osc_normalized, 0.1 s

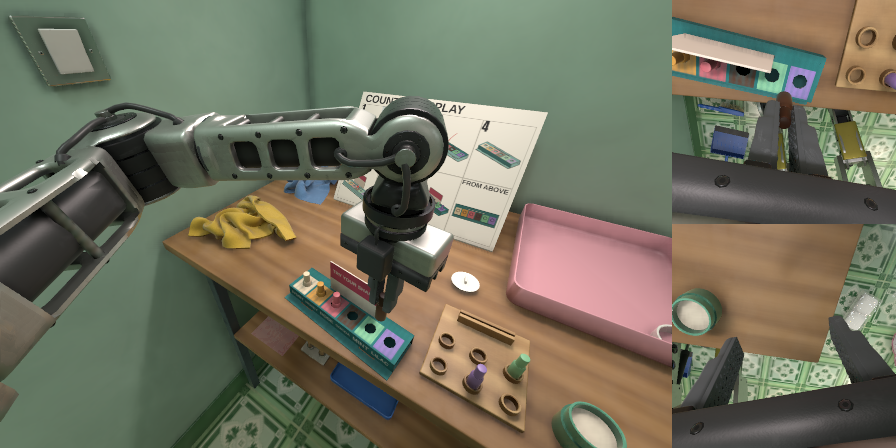R 309 -346 125, 0 1 -100, 10 -100 -1, 76. L 361 27 115, 0 0 -100, -42 -91 0, 10. Base. Camera 124 24 399, 78 22 -59, 27 -96 0

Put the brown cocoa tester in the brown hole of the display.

[0.000, 0.000, 0.000, 0.000, 0.000, 0.000, -0.38, 0.045, 0.074, -0.042, 0.000, 0.000, 0.000, 1.00, 0.000, 0.000, 0.000]
